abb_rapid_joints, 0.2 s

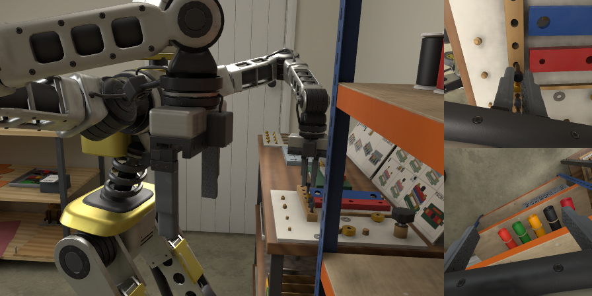R joints 28 103 -7 121 -69 102 -151, 291 -392 220, 0 0 -100, 0 100 0, 110. L joints 111 50 -117 122 -85 74 158, 369 189 75, 1 0 -100, 100 0 1, 12. Torso joints 343. Base. Camera 464 -788 399, -31 92 -24, 94 33 2
T_ROB_R: MoveAbsJ [27.8,102.8,-6.8,121.1,-68.8,101.9,-150.5], vmax, fine, tool0;
T_ROB_R: g_MoveTo 110.0;
T_ROB_L: MoveAbsJ [110.9,49.9,-117.1,121.9,-84.7,74.0,158.3], vmax, fine, tool0;
T_ROB_L: g_MoveTo 11.5;
Set_torso [343.4];
Set_base [0.0,0.0,0.0];

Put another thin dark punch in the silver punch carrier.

T_ROB_R: MoveAbsJ [27.5,102.8,-6.5,121.1,-68.8,102.0,-150.4], vmax, fine, tool0;
T_ROB_L: MoveAbsJ [115.2,53.4,-117.5,121.8,-81.2,76.7,155.0], vmax, fine, tool0;
T_ROB_L: g_MoveTo 0.5;
Set_base [-0.1,0.0,0.0];
